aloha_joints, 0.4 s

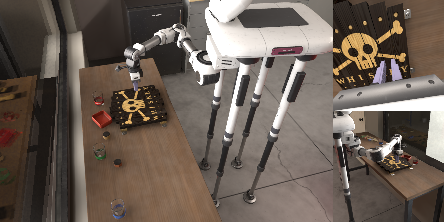R joints 77 100 -81 122 -77 92 37, 625 -102 88, -1 0 -100, 16 -99 0, 16. Torso joints 594. Base. Camera 568 1154 1073, -7 -72 -69, -100 10 0
[1.348, 1.740, -1.418, 2.137, -1.342, 1.612, 0.642, 0.15, 0.594, 0.000, 0.000, 0.000]

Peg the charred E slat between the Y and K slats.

[1.416, 1.822, -1.235, 2.197, -1.160, 1.691, 0.683, 0.63, 0.594, 0.000, 0.000, 0.000]
